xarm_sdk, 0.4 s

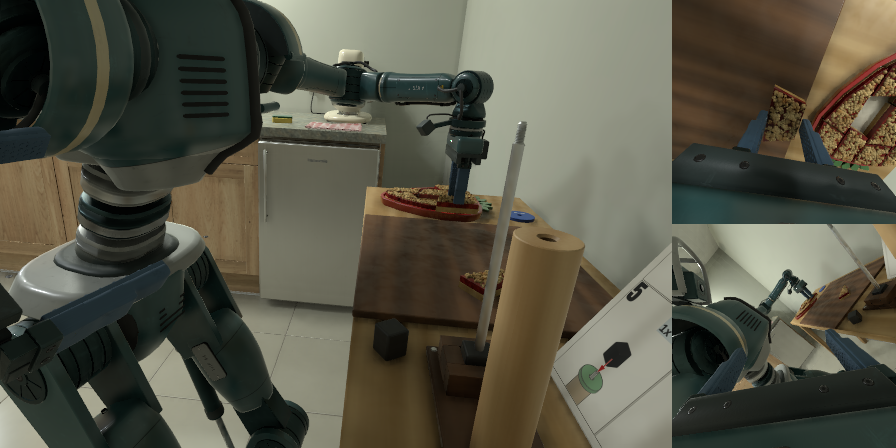R 181 -292 221, 17 98 0, 79 -14 -60, 110. L 420 392 82, 0 0 -100, -21 98 0, 45. Base. Camera 397 -499 314, -23 91 -34, 96 26 5
right.set_servo_cartesian([180.8, -291.6, 221.1, -89.9, -53.3, -10.0])
right.set_gripper_position(850)
left.set_servo_cartesian([420.4, 391.8, 82.1, -180.0, 0.0, -167.8])
left.set_gripper_position(350)
base.move(0.0, 0.0, 0.0)

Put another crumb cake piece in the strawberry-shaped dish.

left.set_servo_cartesian([415.2, 406.8, 87.0, -180.0, 0.1, -150.6])
left.set_gripper_position(314)
base.move(0.0, 0.1, 0.0)
